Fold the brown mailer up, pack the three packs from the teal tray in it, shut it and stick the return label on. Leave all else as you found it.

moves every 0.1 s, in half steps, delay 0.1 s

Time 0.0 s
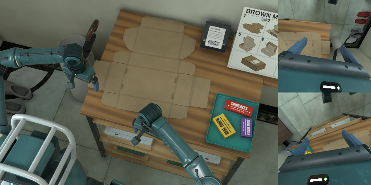C563 R501850385500600501410500544110e545807326 L434840439500600500410500543110e360797437

hold
B501498501
B504494503
B509488506
B513482509
B516477512
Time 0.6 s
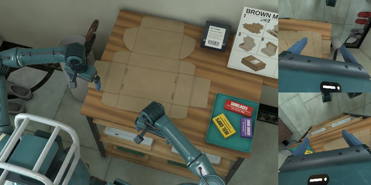C563 R504850387500600501409500543110e548807327 L437840440501600500409500541110e362797437

B519473515
B522470516
B525467517
B526466518
B525465519
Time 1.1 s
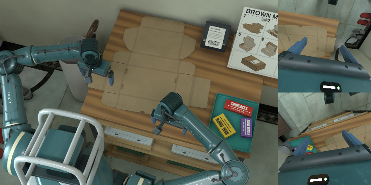C563 R520850396500600501407500537110e566807339 L450840445500600500407500536110e375797437

B524466518
B523468517
B522471516
B519474514
B516478512
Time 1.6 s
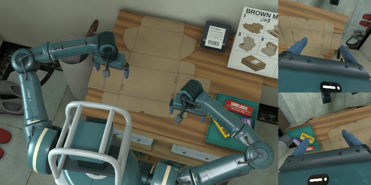C563 R537850407500600501405500531110e587807353 L464840452500600500404500530110e389797439

B512483509
B508489506
B504495503
hold
hold
